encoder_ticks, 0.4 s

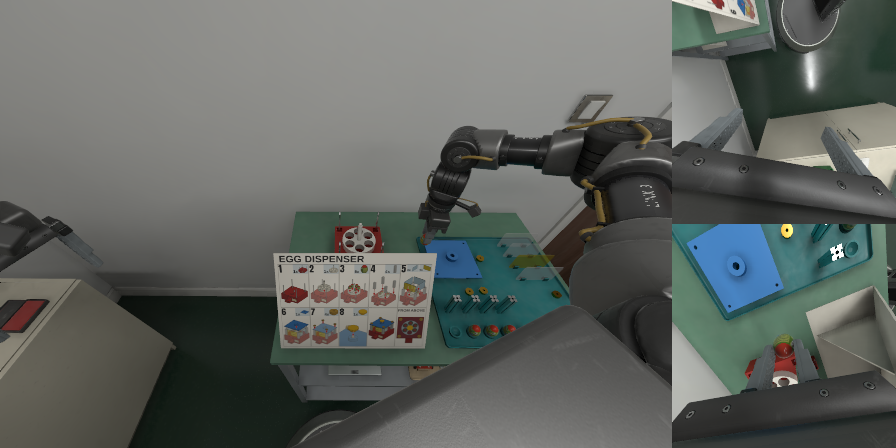R joints 93 62 -109 99 -74 -1 69, 468 -468 213, 0 0 -100, -85 52 1, 27. L joints 139 39 -122 124 -70 31 -145, 430 279 461, 0 0 -100, -71 71 0, 110. Torso joints 920. Base. Camera 124 -31 776, 63 -26 -73, -38 -93 0
3105,2751,806,3179,1211,2035,2830,27,3625,2489,658,3462,1248,2396,401,110,920,0,0,2048

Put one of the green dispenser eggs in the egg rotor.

3102,2565,790,3016,1232,2089,2741,22,3623,2489,657,3463,1249,2395,402,110,921,0,0,2048
